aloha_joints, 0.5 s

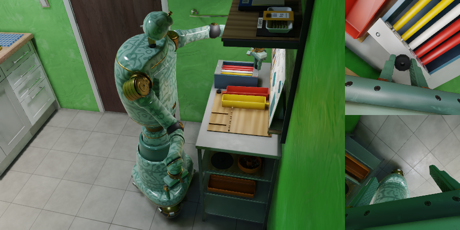R joints 37 -11 66 109 94 139 82, 322 -472 -3, 0 0 -100, -50 -86 0, 110. L joints 87 54 -82 61 118 -105 -99, 562 468 142, 0 0 -100, -65 76 0, 30. Torso joints 324. Base. Camera 712 -1287 1255, -31 69 -65, 94 33 -10
[1.523, 0.934, -1.433, 1.067, 2.057, -1.831, -1.732, 0.27, 0.643, -0.198, 1.158, 1.904, 1.634, 2.432, 1.439, 1.00, 0.324, 0.000, 0.000, 0.000]

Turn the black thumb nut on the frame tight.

[1.562, 0.934, -1.503, 1.060, 2.082, -1.799, -1.245, 0.38, 0.644, -0.198, 1.158, 1.905, 1.632, 2.434, 1.436, 1.00, 0.323, 0.000, 0.000, 0.000]
